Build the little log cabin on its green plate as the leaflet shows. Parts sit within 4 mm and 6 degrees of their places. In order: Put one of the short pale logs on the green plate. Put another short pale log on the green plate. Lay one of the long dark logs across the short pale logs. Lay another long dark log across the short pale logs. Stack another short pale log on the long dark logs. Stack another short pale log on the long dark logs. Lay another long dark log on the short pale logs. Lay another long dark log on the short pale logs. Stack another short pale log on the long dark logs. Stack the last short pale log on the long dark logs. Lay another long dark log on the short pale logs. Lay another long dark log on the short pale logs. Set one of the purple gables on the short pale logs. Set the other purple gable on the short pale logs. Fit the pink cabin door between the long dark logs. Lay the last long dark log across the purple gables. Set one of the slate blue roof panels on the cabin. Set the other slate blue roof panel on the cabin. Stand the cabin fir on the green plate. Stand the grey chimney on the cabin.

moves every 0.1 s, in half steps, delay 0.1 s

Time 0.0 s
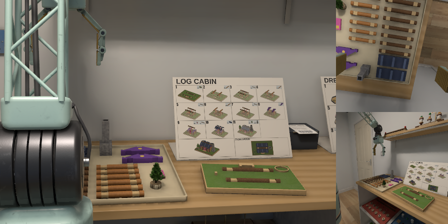C515 R425547567500600500402500482176e442409463

hold
B500504500
B500514500
B500528500
B501542500
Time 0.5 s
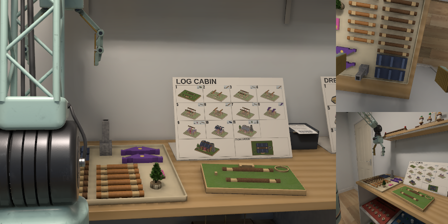C515 R420547566499600500402499482176e437409462

B501552500
B501557500
B501559500
B501558500
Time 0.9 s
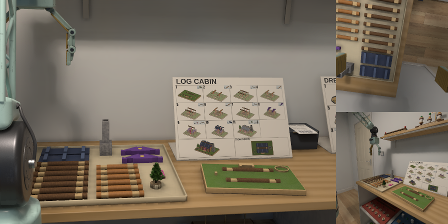C515 R397547563500600500402500482176e415409459

B500553500
B500543500
B501531500
B501517500
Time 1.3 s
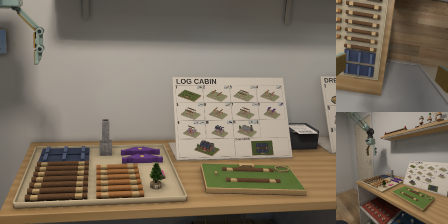C515 R378547559501600500402501482176e396409455

hold
hold
hold
hold
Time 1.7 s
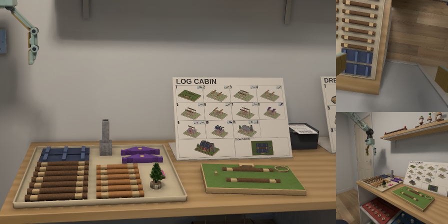C515 R377547559500600500402500482176e395409455

hold
R500502500
R500510500e500510500
R500526500e500528500
R500542500e500542500
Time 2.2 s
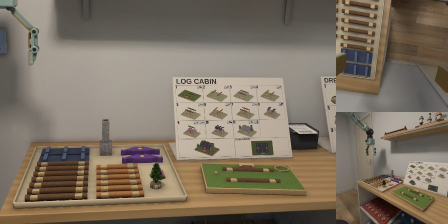C515 R377549559500600500402500482176e395412455

R500546500e500546500
R500538500e500540497
R500524500e500526497
hold
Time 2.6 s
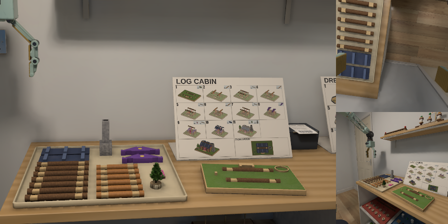C515 R377558559500600500402500482176e395420455

R500500500
hold
hold
hold
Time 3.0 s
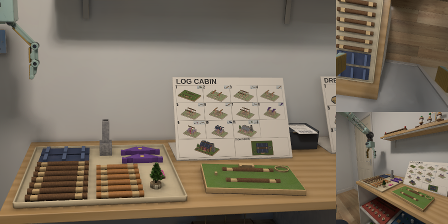C515 R377558559500600500402500482176e395420455

R521506492500502500500
R544512483500506500460
R574522472500516500460
R586528467500526500460
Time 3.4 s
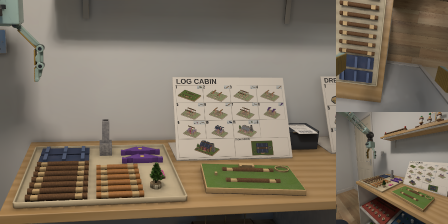C515 R385560556500600500401500487176e397419453

R590530465500534500500
R586528467500538497460
R582528469498540496460
R581528470498540496460
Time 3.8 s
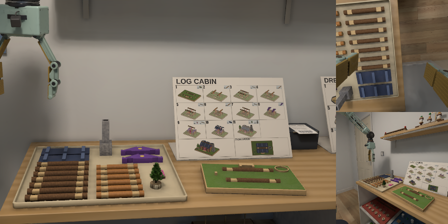C515 R404567549498600500401498513124e403418450

R579528469498540496460
R579528469500540494460
R579530469500540494460
R581532470498540496460
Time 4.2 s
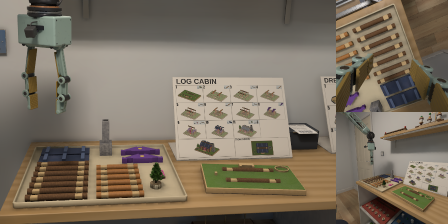C515 R420573543498600501409498541067e408418448

R579534472498540496460
R578534470498540496500
R576534469498540496500
R578536470498540496500
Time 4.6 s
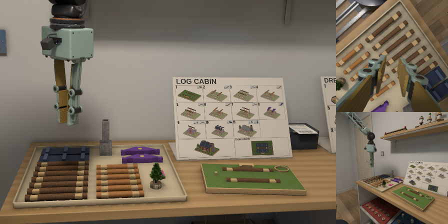C515 R436580536498600500425498566027e414418450

R576540472498540496500
R576540472498542496500
R575544473498542496500
R572546473498540496500
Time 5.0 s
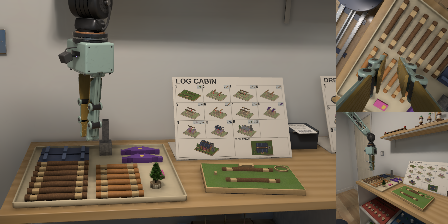C515 R452588530498600500447498585027e421420453

R568554475500540494500
R565560475500540494500
R558574477498536496500
R550586483498530496500
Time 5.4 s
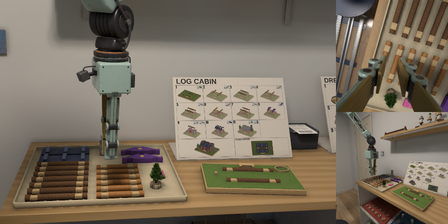C515 R466601525498600501473499596027e431424460

R531576490498520496500
R512554495
R503530500
R500518500500500497500
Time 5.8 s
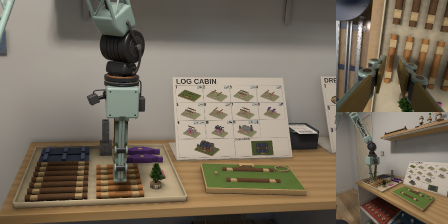C515 R470613524499600500482500598027e438429469

R500508500
hold
hold
hold
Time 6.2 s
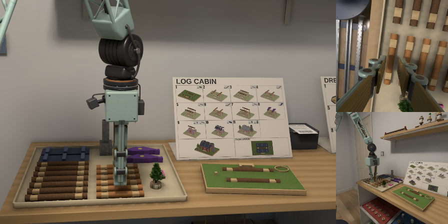C515 R470614524500600500482500598027e439429470

R503520497500502500500
R503542494
R503552497499502499500
R500544497
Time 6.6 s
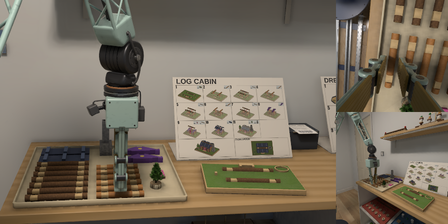C515 R470621523500600499483500599027e442432475

R500526500
hold
hold
R500500500501500499484
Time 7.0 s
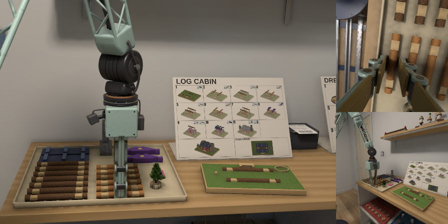C515 R470624523500600499483501599027e443434478

hold
hold
hold
hold
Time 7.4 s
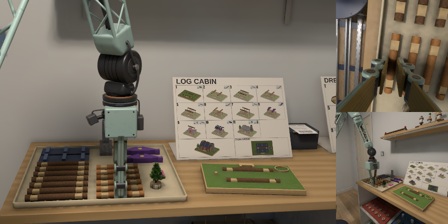C515 R470624523501600500483500599017e443434478

hold
R500500500500500500493
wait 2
R500482500
R506462500
R534450495499496501500
R566454495499490501500
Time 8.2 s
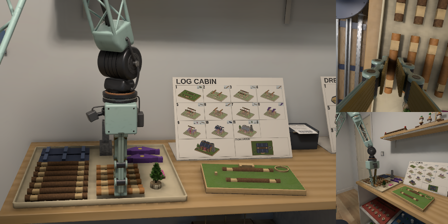C515 R471619523501600500483500599017e441431473

R593468498499478501500
R604482504500470500500
R607494510500464497500
R603496514501462496500
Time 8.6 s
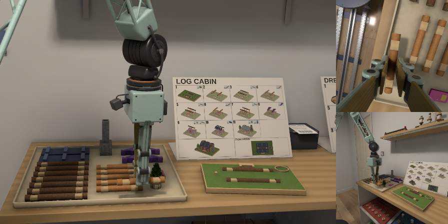C515 R490613523498600500466499594017e451433469

R599498519500460494500
R599498522500460494500
R601498526500460494500
R599500527501460496500
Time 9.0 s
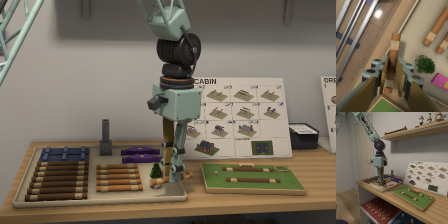C515 R511612527499600500441500581017e462438472

R598500532501460496500
R597500533501462496500
R595500537501462496500
R594502539503460497500
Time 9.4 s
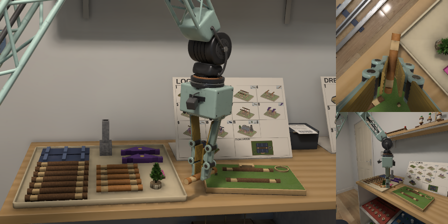C515 R531612533499600499421499561017e473445476

R594502542503460497500
R591502542503462497500
R590502546503462494500
R589502548503460494500
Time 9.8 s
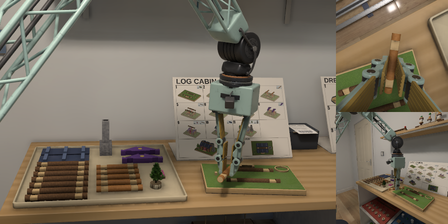C515 R550612542498600500407498536017e484454481

R588504552504460496500
R588506555503462497500
R587510562503466497500
R583514564503474497500
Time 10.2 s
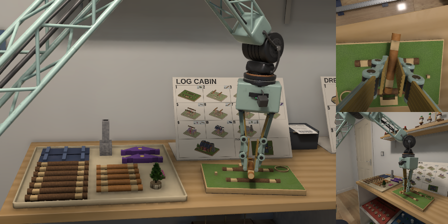C515 R568612552498600500400498509017e495467488

R559522551501484496500
R533524532
R514520518
R506512508504500496500
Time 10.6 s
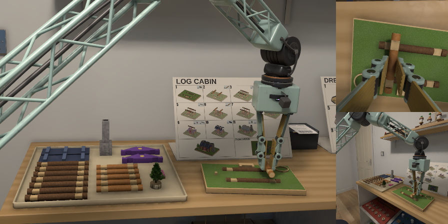C515 R579616561499600499400499499017e500477493

hold
R501500501
hold
hold
